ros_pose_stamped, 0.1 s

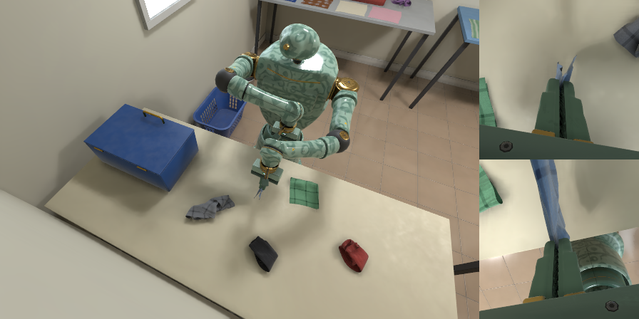R 429 68 152, 8 0 -100, 1 -100 1, 2. L 656 68 152, 16 -1 -99, -5 -100 0, 2. Base. Camera 1077 148 960, -51 -23 -83, -42 91 1
right_pose: {position: {x: 0.4290, y: 0.0684, z: 0.1520}, orientation: {x: 0.999, y: 0.004, z: 0.038, w: 0.003}}
right_gripper: {position: 0.0022}
left_pose: {position: {x: 0.6559, y: 0.0676, z: 0.1519}, orientation: {x: 0.996, y: -0.023, z: 0.082, w: 0.002}}
left_gripper: {position: 0.0025}
base: {forward: 0.0000, left: 0.0000, turn_left: 0.000}

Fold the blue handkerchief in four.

right_pose: {position: {x: 0.4289, y: 0.0682, z: 0.1520}, orientation: {x: 0.999, y: 0.004, z: 0.038, w: 0.003}}
right_gripper: {position: 0.0032}
left_pose: {position: {x: 0.6560, y: 0.0674, z: 0.1520}, orientation: {x: 0.996, y: -0.022, z: 0.082, w: 0.001}}
left_gripper: {position: 0.0032}
